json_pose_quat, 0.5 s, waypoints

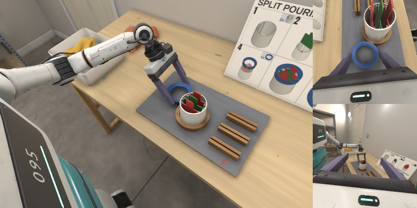R 374 -272 1163, 31 95 -7, 95 -31 1, 128. L 541 219 837, 15 -48 -87, -96 -29 0, 100. Base. Camera 243 -159 1424, 27 53 -80, 80 -59 -12
{"right": {"position": [0.374, -0.272, 1.163], "rotation": [0.400, -0.590, -0.432, -0.553], "gripper": 0.128}, "left": {"position": [0.541, 0.219, 0.837], "rotation": [0.153, 0.777, -0.574, 0.210], "gripper": 0.100}, "base": [0.000, 0.000, 0.000]}

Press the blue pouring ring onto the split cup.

{"left": {"position": [0.540, 0.216, 0.940], "rotation": [0.152, 0.777, -0.573, 0.209], "gripper": 0.090}}
